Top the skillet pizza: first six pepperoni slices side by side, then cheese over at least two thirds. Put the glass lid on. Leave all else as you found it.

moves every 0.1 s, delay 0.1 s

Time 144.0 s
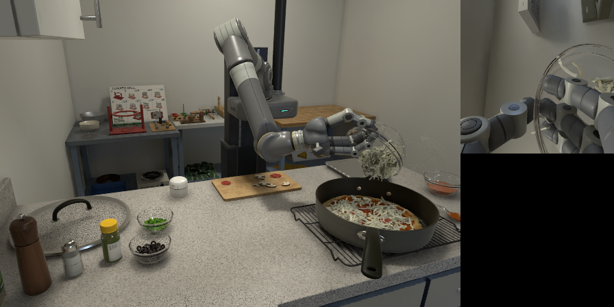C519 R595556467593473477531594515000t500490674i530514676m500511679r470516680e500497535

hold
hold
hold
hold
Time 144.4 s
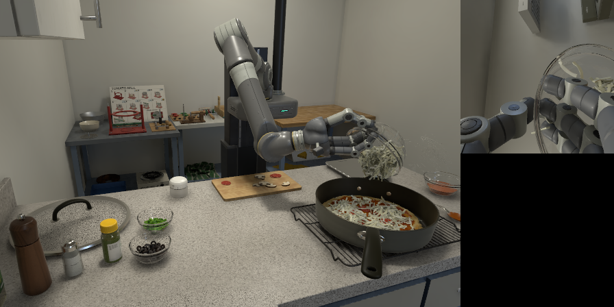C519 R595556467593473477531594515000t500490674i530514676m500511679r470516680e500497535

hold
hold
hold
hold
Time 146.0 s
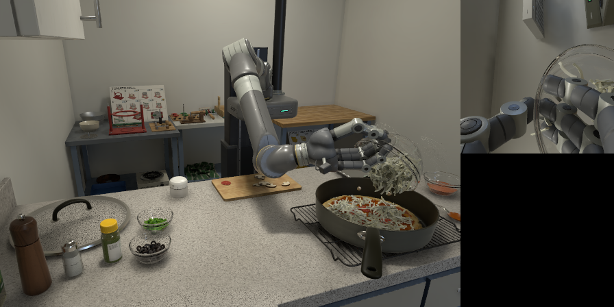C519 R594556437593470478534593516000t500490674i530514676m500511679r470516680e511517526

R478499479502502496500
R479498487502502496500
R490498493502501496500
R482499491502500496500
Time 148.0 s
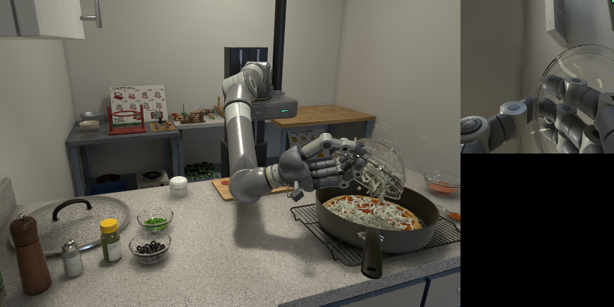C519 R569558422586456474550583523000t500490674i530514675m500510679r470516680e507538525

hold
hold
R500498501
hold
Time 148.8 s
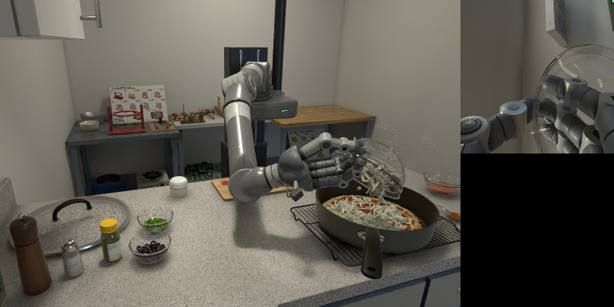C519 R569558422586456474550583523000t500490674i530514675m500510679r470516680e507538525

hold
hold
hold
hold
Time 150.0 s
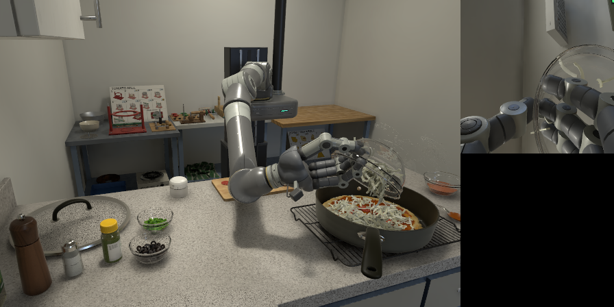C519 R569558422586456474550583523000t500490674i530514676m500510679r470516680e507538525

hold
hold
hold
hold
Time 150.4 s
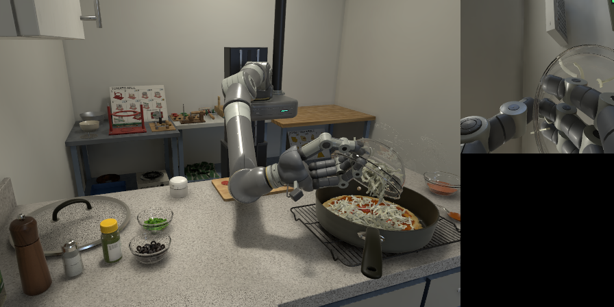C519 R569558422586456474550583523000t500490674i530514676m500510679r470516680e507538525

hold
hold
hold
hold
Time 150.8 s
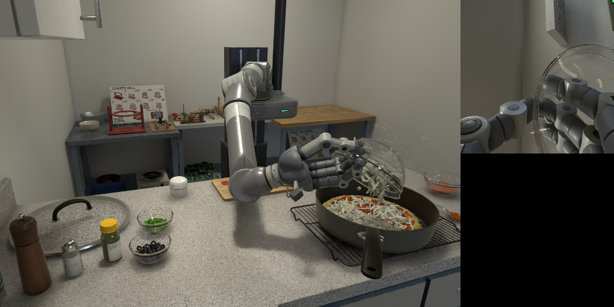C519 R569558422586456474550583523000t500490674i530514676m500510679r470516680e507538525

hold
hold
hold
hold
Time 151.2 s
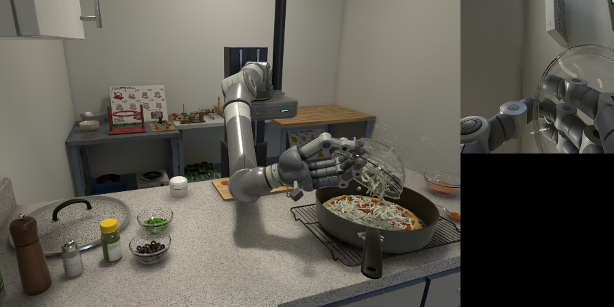C519 R569558422586456474550583523000t500490674i530514676m500510679r470516680e507538525

hold
hold
hold
hold
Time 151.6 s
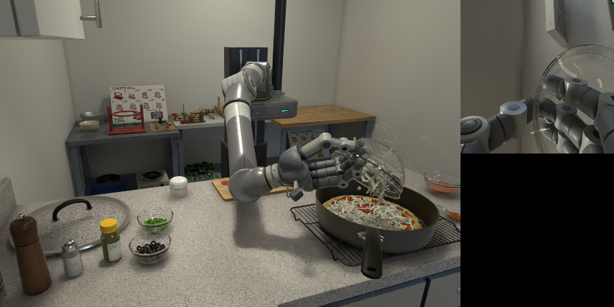C519 R569558422586456474550583523000t500490674i530514676m500510679r470516680e507538525

hold
hold
hold
hold
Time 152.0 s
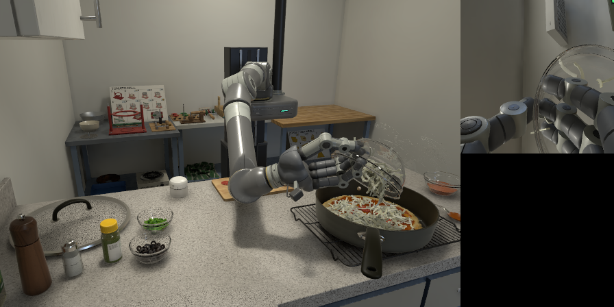C519 R569558422586456474550583523000t500490674i530514676m500510679r470516680e507538525

hold
hold
hold
hold
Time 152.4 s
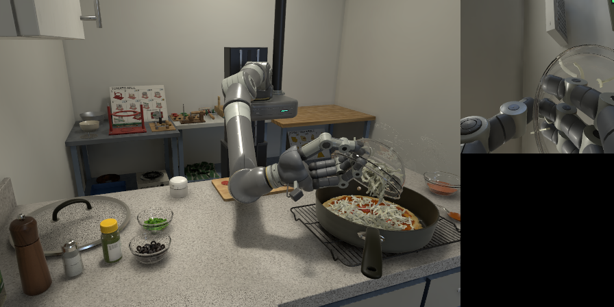C519 R569558422586456474550583523000t500490674i530514676m500510679r470516680e507538525

hold
hold
hold
hold
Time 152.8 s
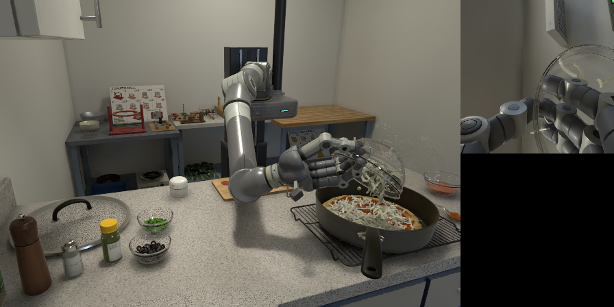C519 R569558422586456474550583523000t500490674i530514676m500510679r470516680e507538525

hold
hold
hold
hold
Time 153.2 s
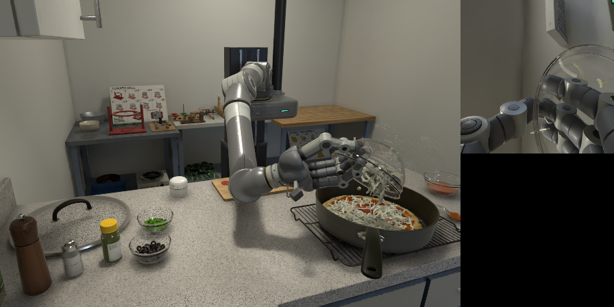C519 R569558422586456474550583523000t500490674i530514676m500510679r470516680e507538525

hold
hold
hold
hold
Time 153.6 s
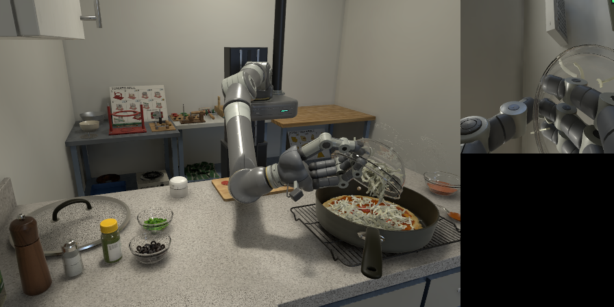C519 R569558422586456474550583523000t500490674i530514676m500510679r470516680e507538525

hold
hold
hold
hold
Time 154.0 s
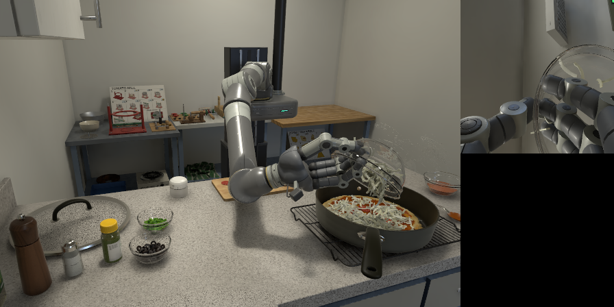C519 R569558422586456474550583523000t500490674i530514676m500510679r470516680e507538525

hold
hold
hold
hold
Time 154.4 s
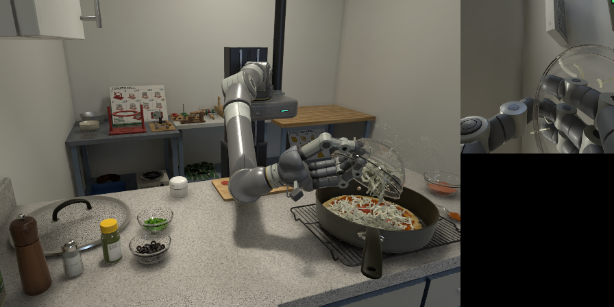C519 R569558422586456474550583523000t500490674i530514676m500510679r470516680e507538525

hold
hold
hold
hold
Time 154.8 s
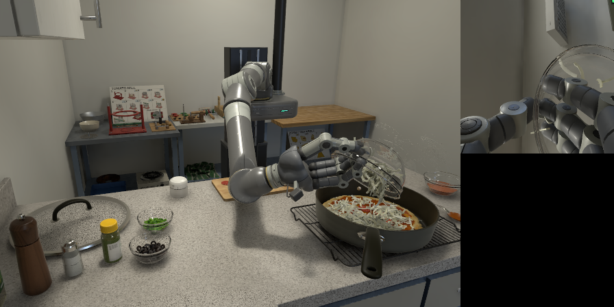C519 R569558422586456474550583523000t500490674i530514676m500510679r470516680e507538525

hold
hold
hold
hold
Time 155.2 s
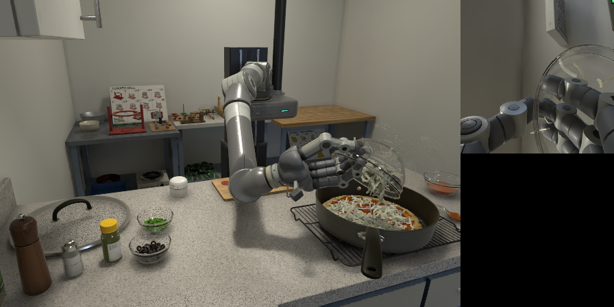C519 R569558422586456474550583523000t500490674i530514676m500510679r470516680e507538525

hold
R512498514
R523498528
R527497536
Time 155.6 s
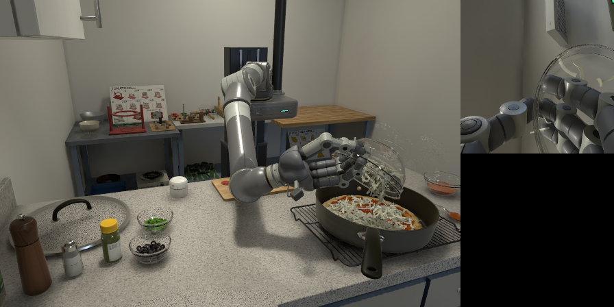C519 R572558426586456473550583523000t500490674i530514676m500510679r470516680e504530526

R527499538
R527500538
R526500536
R511503523
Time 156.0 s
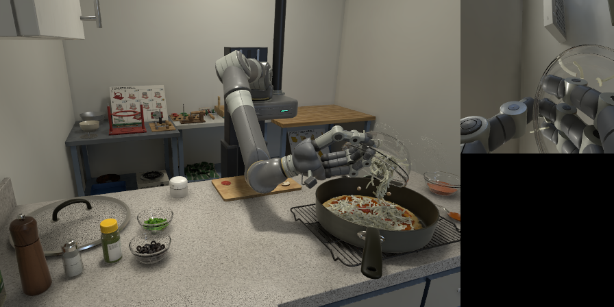C519 R584558443585456473551583523000t500490674i530514676m500510679r470516680e501518528

R499506510501499498500
R508498510501499497500
R522489516
R510497512501500498500
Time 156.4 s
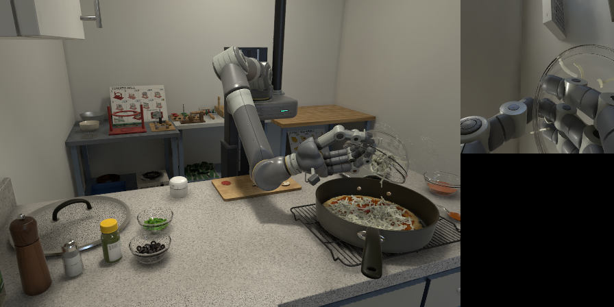C519 R588558449585454473552582524000t500490674i530514676m500510679r470516680e500516529

R490510504501500497500
R497504506
R517491514501499497500
R511496512
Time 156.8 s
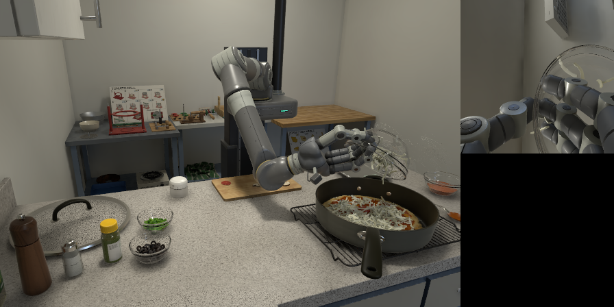C519 R587560452584453472554581524000t500490674i530514676m500510679r470516680e499518529

R489510503501500498500
R490504501501501497500
R508491506501500497500
R503497501501499498500
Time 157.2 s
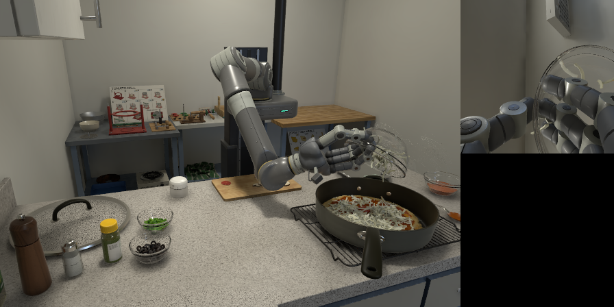C519 R589559456582451472556579525000t500490674i530514676m500510679r470515680e498517529

R481511489501500498500
R479509486502500497500
R497497493501500497500
R510493500
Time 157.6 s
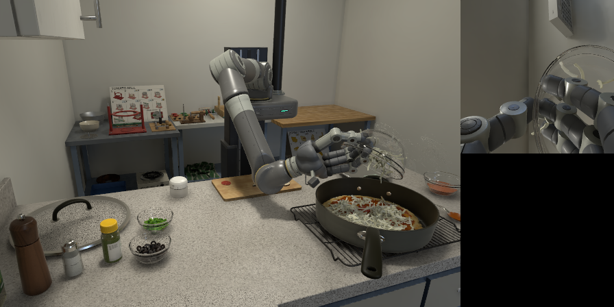C519 R584561452581449472557577527000t500490674i530514676m500510679r470515680e497522529

hold
hold
hold
R501498501501500499500
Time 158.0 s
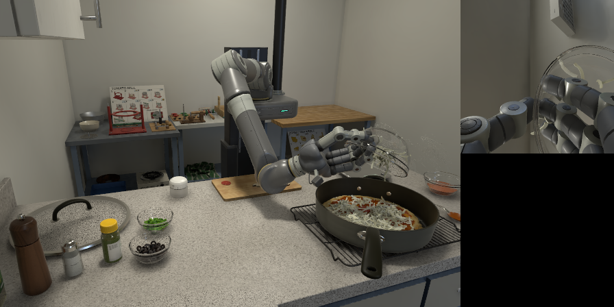C519 R586560452581449472558577526000t500490674i530514676m500510679r470515680e498521529

hold
hold
hold
hold
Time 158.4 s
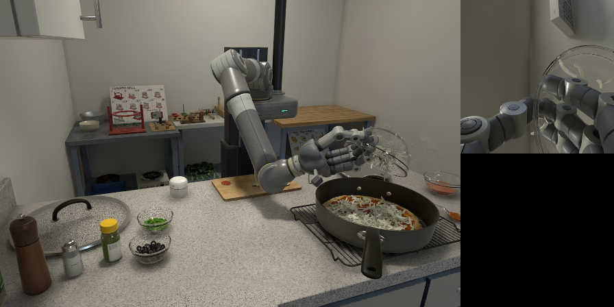C519 R587560452581449471558577526000t500490674i530514676m500510679r470515680e498521529

hold
hold
hold
hold
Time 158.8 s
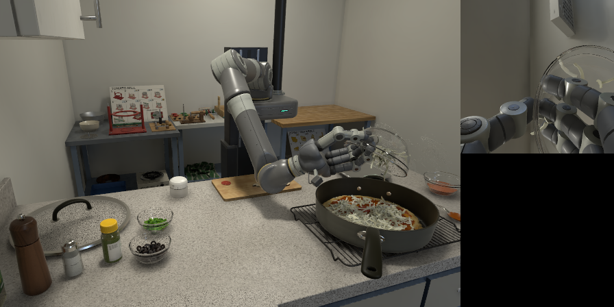C519 R587560452581449471558577526000t500490674i530514676m500510679r470515680e498521529

hold
hold
hold
hold
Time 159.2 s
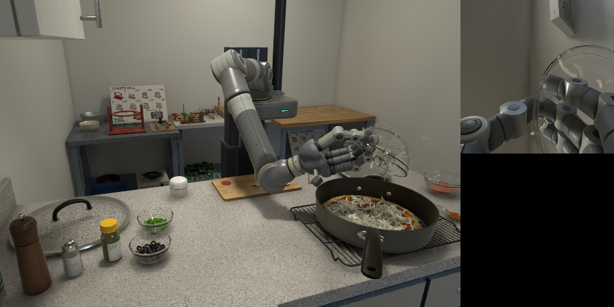C519 R587560452581449471558577526000t500490674i530514676m500510679r470515680e498521529

hold
hold
hold
hold
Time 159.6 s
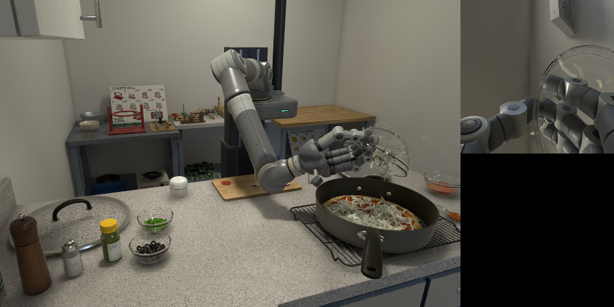C519 R587560452581449471558577526000t500490674i530514676m500510679r470515680e498521529

hold
hold
hold
hold
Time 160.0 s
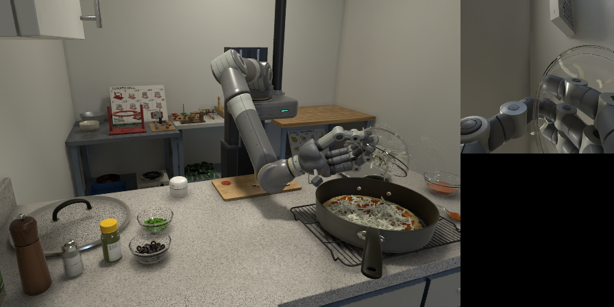C519 R587560452581449471558577526000t500490674i530514676m500510679r470515680e498521529

hold
hold
hold
hold
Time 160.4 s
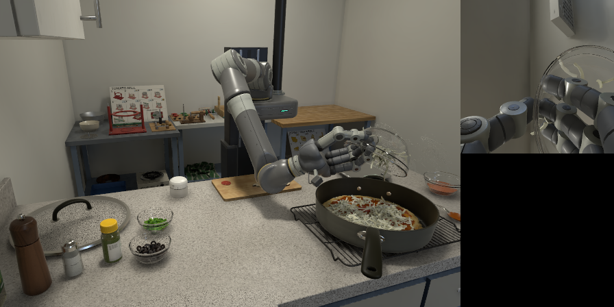C519 R587560452581449471558577526000t500490674i530514676m500510679r470515680e498521529

hold
hold
hold
hold
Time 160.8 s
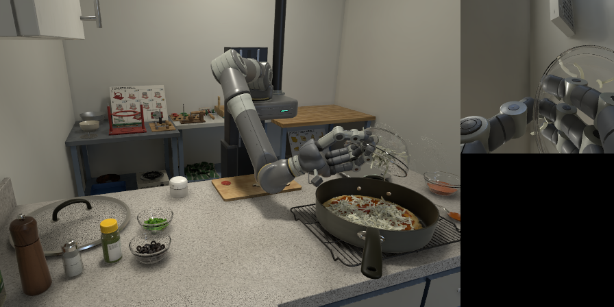C519 R587560452581449471558577526000t500490674i530514676m500510679r470515680e498521529

R502499501499500502500
R504498502497500506500
R506497502496500511500
R507496503495500514500
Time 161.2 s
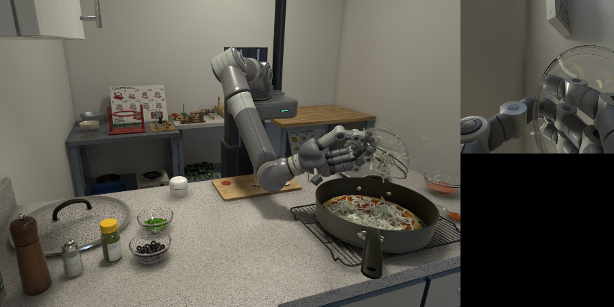C519 R588560453585454473552582524000t500490674i530514676m500510679r470515680e499516529

R508496503494500517500
R509496503493500519500
R510496504492499520500
R511496504492499520500
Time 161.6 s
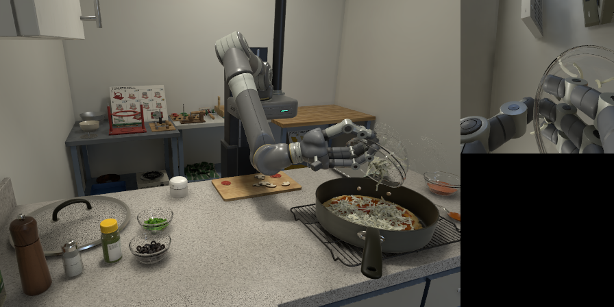C519 R591560454594474477530594515000t500490674i530514676m500510679r470515680e502505532

R510496504492500520500
R510496504492500520500
R511496504492500521500
R512495504492500521500
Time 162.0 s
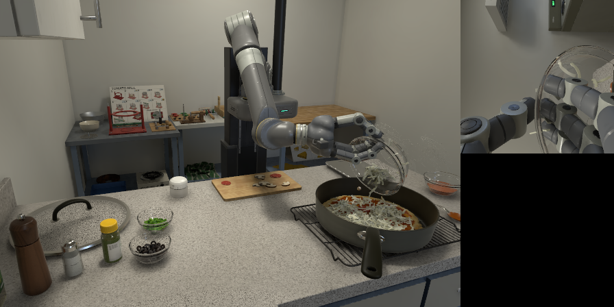C519 R596560456598501479499600501000t500490674i530514676m500510679r470515680e509488537

R512495505492500520500
R513495506492499520500
R513495505493499521500
R513495505493500521500
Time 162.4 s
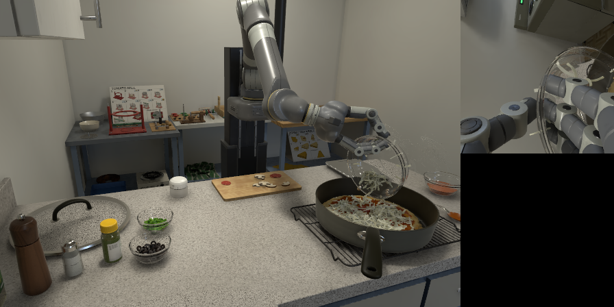C519 R601559457592532477464592486000t500491673i530515676m500511679r470515680e522471548

R514495507492500521500
R515495507492500521500
R516495507492500521500
R515496507492500521500
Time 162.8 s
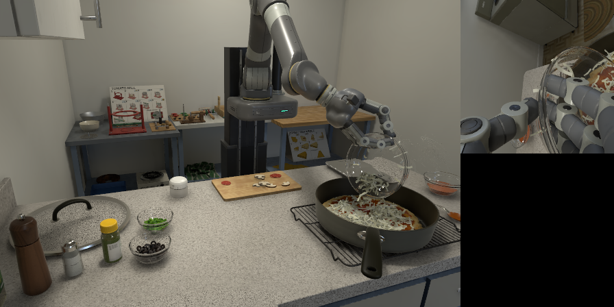C519 R605559459579554472440576476000t500492673i530516677m500511679r470516680e530463555

R513495507492500521500
R509495506492501521500
R504497503492502521500
R499500501492503522500
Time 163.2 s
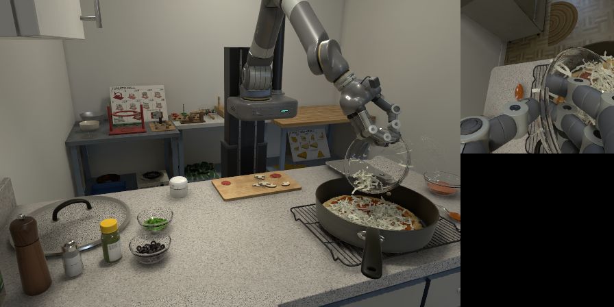C519 R609558460559571463420550468000t500492673i530517677m500511680r470515680e542456565

R495504499492504522500e533497518
R494507497493504522500e534501514
R492509496493504522500e539506512
R490511494493504522500e544510512
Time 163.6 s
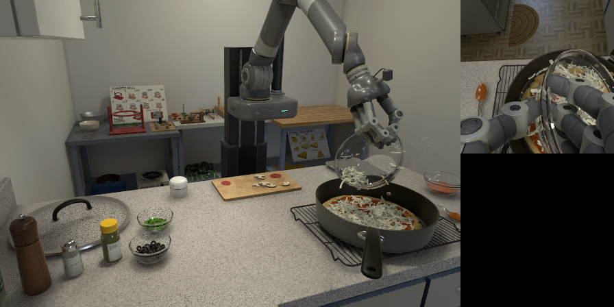C519 R606560458530581450406515468000t500492673i530518677m500511680r470514679e558455574

R487513493493504522500e549515511
R484513492493504522500e555521512
R480515490493504523500e558529511
R477515488494505524500e558537508
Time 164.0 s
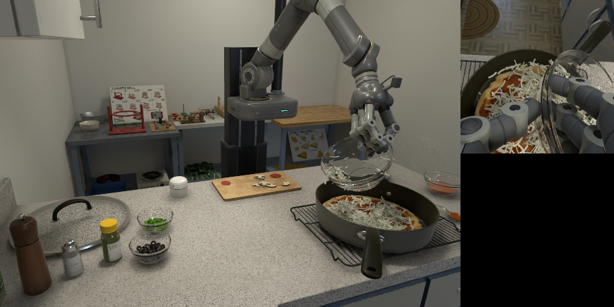C519 R598566453502580440405483473000t500492673i530519678m500511680r470513679e578463579

R470515484494506524500e554543503
R461515481495507523500e548548497
R454512478496508519500e533544488
R451508476497508513500e516535480
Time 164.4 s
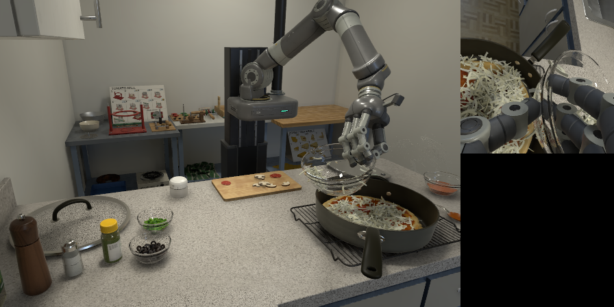C519 R583572445473571435413453484000t500491673i530520678m500511680r470513679e595480576

R448505475499509508500e501525473
R446502475500509505500e491519469
R446501474500509503500e485516469
R447502475500509502500e482517468
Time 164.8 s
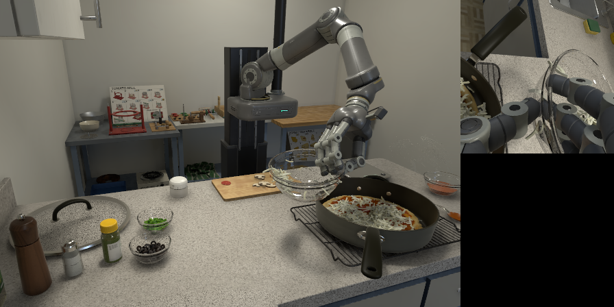C519 R561574432459568439416446495000t500491673i530520678m500511680r470513679e591487563

R448502475500509503500e482519468
R447504475500509504500e481523468
R449511476500508505500e482530468
R451521477500507506500e482537467
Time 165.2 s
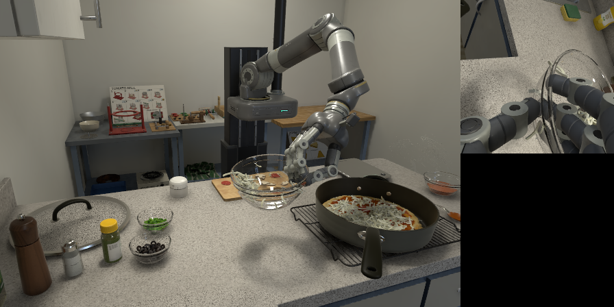C519 R541574421452567444417445505000t500491673i530520678m500511680r470513679e584493552

R458532480501507506500e484544470
R464542484501506505500e486549474
R473547490500504505500e489547479
R481545494500503504500e491543484
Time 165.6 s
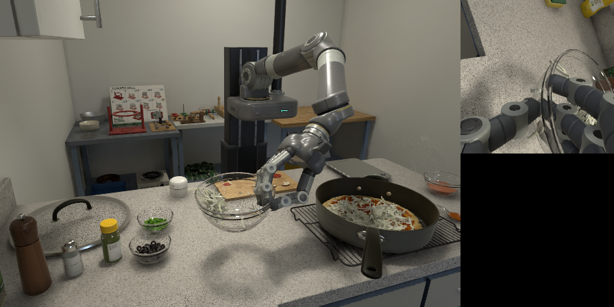C519 R521589410442564450421440513000t500491673i530520678m500511680r470513679e574514537

R488536497500502503500e494534490
R494527500e498524495
R498514501e500515497
R500505502501501502500e501509500
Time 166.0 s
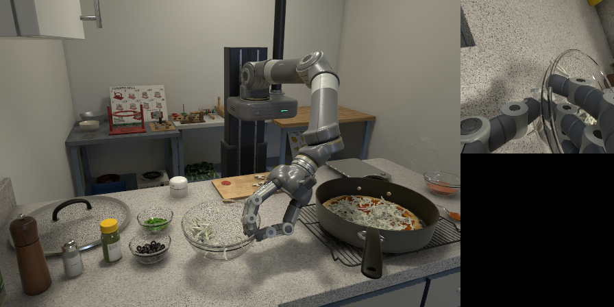C519 R516603408440563451423438515000t500491673i530520678m500511680r470512679e572524533

Re501505500
hold
hold
hold
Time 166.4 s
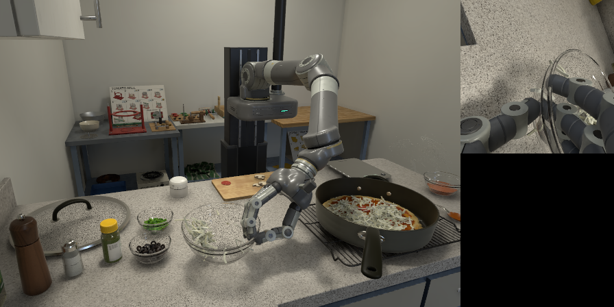C519 R516604408440563451423438515000t500491673i530520678m500511680r470512679e571524533

hold
hold
hold
hold
